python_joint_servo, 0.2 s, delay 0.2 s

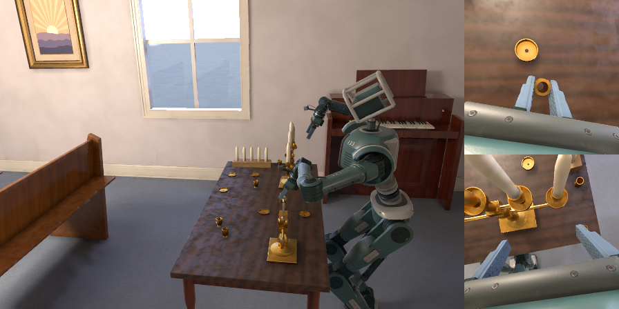R joints 74 109 -44 133 -76 87 29, 308 -397 281, 41 0 -91, 1 -100 0, 110. L joints 80 37 -91 125 -129 80 76, 437 75 95, 48 -13 -87, -25 -97 0, 24. Torso joints 295. Base. Camera 358 1755 930, 18 -92 -34, -98 -18 -3
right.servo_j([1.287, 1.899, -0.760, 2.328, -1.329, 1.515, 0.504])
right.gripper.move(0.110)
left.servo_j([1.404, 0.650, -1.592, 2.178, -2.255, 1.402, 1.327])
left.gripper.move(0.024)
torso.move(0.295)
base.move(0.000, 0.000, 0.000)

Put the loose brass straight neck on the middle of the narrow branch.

right.servo_j([1.288, 1.898, -0.757, 2.327, -1.327, 1.519, 0.505])
left.servo_j([1.563, 0.919, -1.481, 2.347, -1.996, 1.433, 1.192])
left.gripper.move(0.000)
torso.move(0.294)
